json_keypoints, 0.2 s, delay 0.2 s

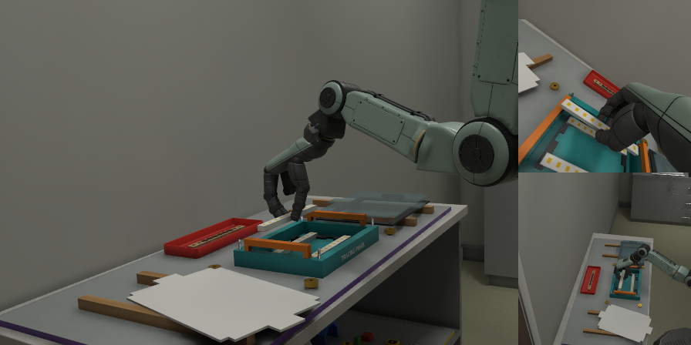R 483 -292 105, 1 0 -100, 91 -41 1, 13, tips 19 40 148, 31 72 150, 8 72 149, -14 51 67. Base. Camera 271 879 370, 22 -96 -15, -97 -22 -6
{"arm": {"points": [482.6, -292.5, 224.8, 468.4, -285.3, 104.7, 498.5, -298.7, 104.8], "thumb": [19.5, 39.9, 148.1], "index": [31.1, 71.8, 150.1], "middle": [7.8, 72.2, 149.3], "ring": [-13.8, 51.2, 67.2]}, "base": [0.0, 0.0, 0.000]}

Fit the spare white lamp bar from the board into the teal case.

{"arm": {"points": [437.5, -314.7, 185.1, 432.0, -310.9, 64.8, 451.0, -318.1, 65.5], "thumb": [20.5, 53.4, 143.9], "index": [29.9, 64.3, 147.8], "middle": [7.4, 65.8, 146.4], "ring": [-13.7, 51.2, 67.1]}, "base": [0.1, 0.0, 0.000]}
